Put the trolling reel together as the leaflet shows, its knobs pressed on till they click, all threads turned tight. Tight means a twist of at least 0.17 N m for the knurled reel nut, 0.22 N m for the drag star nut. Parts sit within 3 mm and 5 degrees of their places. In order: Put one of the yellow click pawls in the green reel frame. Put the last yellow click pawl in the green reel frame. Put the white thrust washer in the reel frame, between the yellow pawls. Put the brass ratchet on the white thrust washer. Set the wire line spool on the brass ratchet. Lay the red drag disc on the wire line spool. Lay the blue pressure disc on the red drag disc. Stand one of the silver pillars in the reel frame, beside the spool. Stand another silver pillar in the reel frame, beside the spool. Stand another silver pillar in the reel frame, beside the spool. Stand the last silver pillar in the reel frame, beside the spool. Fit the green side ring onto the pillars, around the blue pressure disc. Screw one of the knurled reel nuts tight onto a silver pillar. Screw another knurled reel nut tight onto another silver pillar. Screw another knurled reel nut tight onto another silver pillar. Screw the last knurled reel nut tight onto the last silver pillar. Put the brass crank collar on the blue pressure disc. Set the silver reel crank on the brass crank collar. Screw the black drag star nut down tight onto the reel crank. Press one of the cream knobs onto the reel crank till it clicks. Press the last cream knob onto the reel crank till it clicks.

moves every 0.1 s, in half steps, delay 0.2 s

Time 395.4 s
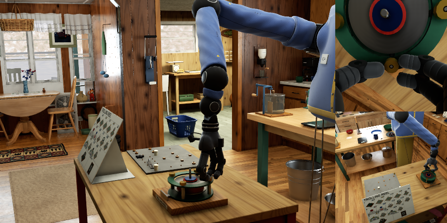C509 R533612574498600497537504593019t500478658i515520660m485520660e543451658

R501496497500394500500t500501500i500498500m500499501
R501498497500394500500t500505500i500495500m500496501
R504498499498392501500i500499500m500495500e528468449
R506498498498414501500t500504500i500501500m500495500
R506496498500458500500t500503500m500496499e504500488
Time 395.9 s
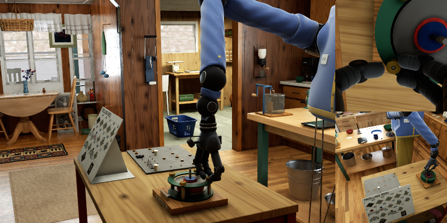C509 R533612573503600497443504582014t500481658i515518661m485518660e550441647

R501498497500510500500t500500499i500496498m500499499e477532530
R501498497500556500500t500501498i500494498m500497498e467544549
R501498497500582500500t500502497i500493497m500496497
R504498499500596500500
R505498496500602500500t500503499i500495498m500495498
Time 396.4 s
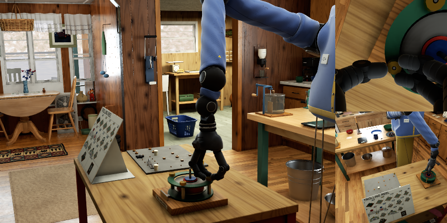C509 R533612573503600496440505580011t500484657i515518660m485516660e547445652

R505498496502606499500
R505498496502608499500e479548529
R506498498500608500500
R506498498500606500500e483548523
R506500498499606498500
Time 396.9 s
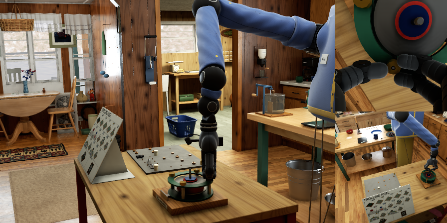C509 R532612573498600496528504596010t500484657i515517660m485515660e541456662

R505500496501608497500e487550516
R506500498502608499500
R506500498502606499500
R504500499500606500500e491550510
R504500499500608500500
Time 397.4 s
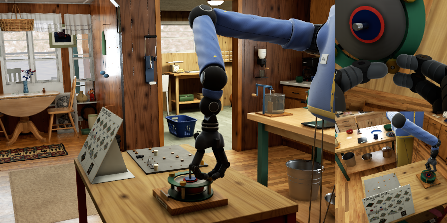C509 R532611573496600499595504532010t500483658i515516660m485514660e538467667

R504500499500608500500e493548505
R504500499500602500500e497530497
R506500498500594500500
R506500498499590498500e496534506
R504500499499596498500
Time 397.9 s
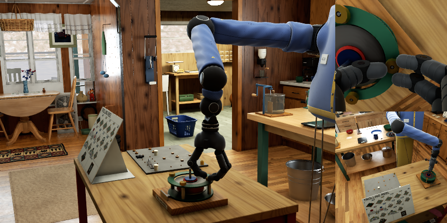C509 R532612574496600502582505443009t500483658i515516660m485512659e537476668

R504500499502602499500m500501500
R506500498502606499500e495548510
R506500498500606500500t500505497
R506500498500580500500
R506500498500540500500
